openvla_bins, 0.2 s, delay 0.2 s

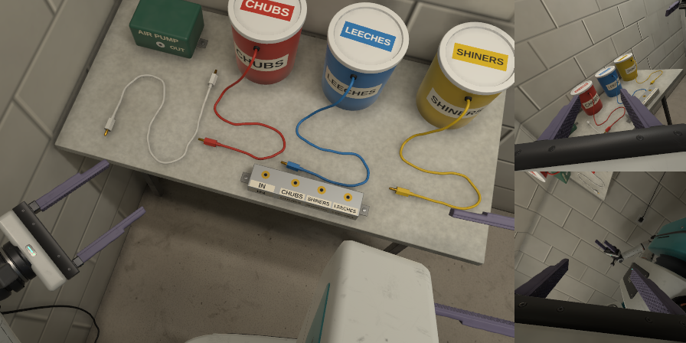R 274 129 709, -97 -21 15, -20 98 5, 128. L -217 30 783, 73 -57 38, 61 79 3, 82. Base. Camera 1065, 0 -35 -94

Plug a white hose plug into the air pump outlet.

128 128 128 128 128 128 255 137 106 158 114 121 122 71 128 128 128
